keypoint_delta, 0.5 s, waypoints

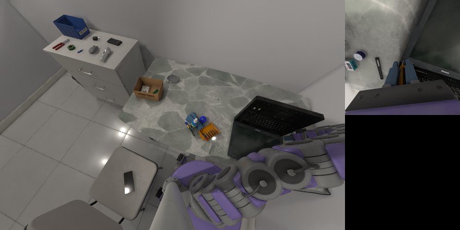R 752 735 201, 9 97 21, -99 12 -12, 19. Base. Camera 796, 0 89 45, 100 0 0

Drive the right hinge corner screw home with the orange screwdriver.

R496506503480504485520496511 B500501500
